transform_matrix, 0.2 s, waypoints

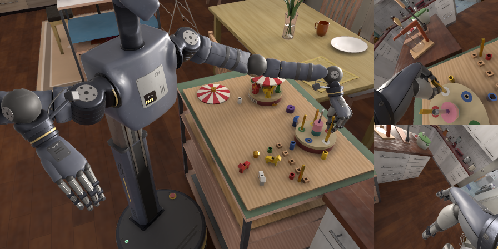R 305 -408 1329, 0 0 -100, 100 0 0, 96, tips 15 -12 123, 21 106 124, 4 106 125, -13 107 122, -28 104 102. L 609 518 995, -7 -16 -98, -92 39 0, 0, tips 15 -37 125, 16 -57 126, 6 -44 68, -10 -41 59, -21 -40 54. Base. Camera 796 -569 1903, -51 54 -67, 76 65 -5
right matrix: 0.000 1.000 0.000 0.305 1.000 0.000 0.000 -0.408 0.000 0.000 -1.000 1.329; gripper: 0.096; thumb: 0.015 -0.012 0.123; index: 0.021 0.106 0.124; middle: 0.004 0.106 0.125; ring: -0.013 0.107 0.122; little: -0.028 0.104 0.102
left matrix: -0.384 -0.921 -0.072 0.609 -0.907 0.390 -0.160 0.518 0.175 0.004 -0.985 0.995; gripper: 0.000; thumb: 0.015 -0.037 0.125; index: 0.016 -0.057 0.126; middle: 0.006 -0.044 0.068; ring: -0.010 -0.041 0.059; little: -0.021 -0.040 0.054
base: 0.000 0.000 0.000

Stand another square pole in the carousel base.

right matrix: 0.000 1.000 0.000 0.304 1.000 0.000 0.000 -0.408 0.000 0.000 -1.000 1.329
left matrix: -0.384 -0.921 -0.070 0.609 -0.907 0.390 -0.156 0.518 0.171 0.004 -0.985 0.994; thumb: 0.016 -0.045 0.123; index: 0.017 -0.050 0.124; little: -0.021 -0.040 0.055
